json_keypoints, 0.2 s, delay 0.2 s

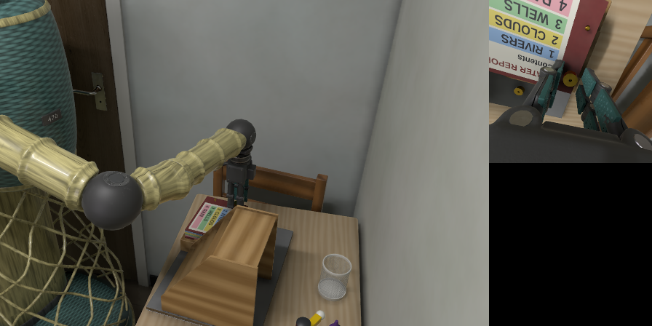R 610 284 110, 0 0 -100, -21 98 0, 31. Camera 1123 -711 974, -37 75 -55, 88 47 5
{"arm": {"points": [609.7, 283.4, 229.5, 615.4, 258.8, 109.4, 604.6, 309.1, 109.6]}}

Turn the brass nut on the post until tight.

{"arm": {"points": [609.9, 283.6, 229.7, 631.1, 268.4, 109.8, 589.8, 299.1, 109.7]}}
